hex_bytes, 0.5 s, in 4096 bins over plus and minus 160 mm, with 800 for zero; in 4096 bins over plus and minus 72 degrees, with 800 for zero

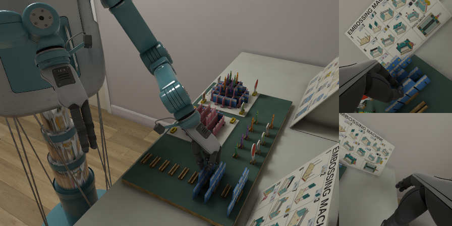R -194 381 504, 0 100 0, 48 0 -88, 96, tips 15 -12 123, 21 106 124, 4 106 125. L 86 622 630, 0 100 0, -86 0 52, 0, tips 15 -40 125, 16 -55 126, 7 -43 74. Base. Camera 710, -1 56 83, 100 3 0

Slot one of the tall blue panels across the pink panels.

8008008008008008000008008008008008008008008008007DE81577C80080081CFFF80C7BC7DB81384A7E48017FF7BC800800800
